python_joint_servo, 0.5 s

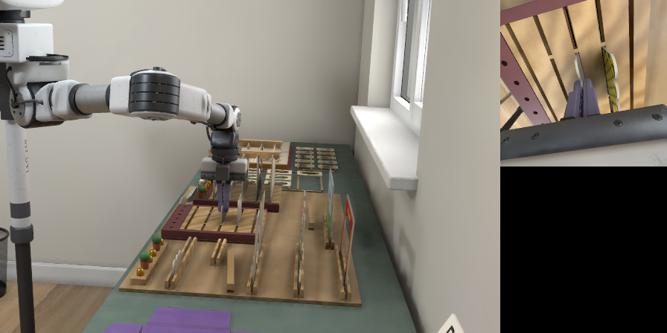R joints 37 99 -102 118 -88 76 -10, 647 147 66, 1 -1 -100, 100 -1 1, 2. Torso joints 607. Base. Camera 816 -1448 526, -6 97 -22, 100 7 3
arm.servo_j([0.649, 1.730, -1.774, 2.053, -1.529, 1.322, -0.182])
arm.gripper.move(0.002)
torso.move(0.607)
base.move(0.000, 0.000, 0.000)

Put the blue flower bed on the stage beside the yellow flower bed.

arm.gripper.move(0.020)
